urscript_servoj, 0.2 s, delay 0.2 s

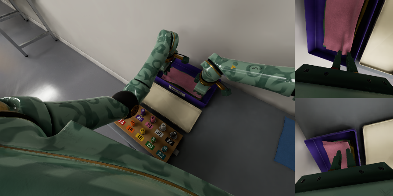R joints 89 14 -111 79 -131 77 -23, 545 -78 69, 24 -7 -97, -93 25 -25, 16. L joints 44 -13 -3 69 135 116 44, 597 115 77, 23 -6 -97, -94 26 -24, 16. Torso joints 358. Base. Camera 122 27 579, 48 20 -86, 39 -92 0
servoj([1.5452, 0.2523, -1.9330, 1.3793, -2.2882, 1.3497, -0.4089]) # right
rq_move(218) # right
servoj([0.7738, -0.2241, -0.0580, 1.2008, 2.3493, 2.0214, 0.7757]) # left
rq_move(218) # left
set_torso([0.358])
set_base([0.000, 0.000, 0.0000])

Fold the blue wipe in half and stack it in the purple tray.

servoj([1.6177, 0.2864, -1.9110, 1.4145, -2.1953, 1.3982, -0.5332]) # right
servoj([0.7874, -0.1649, -0.1229, 1.3363, 2.2464, 2.3202, 0.6849]) # left
set_base([0.000, 0.000, 0.0004])
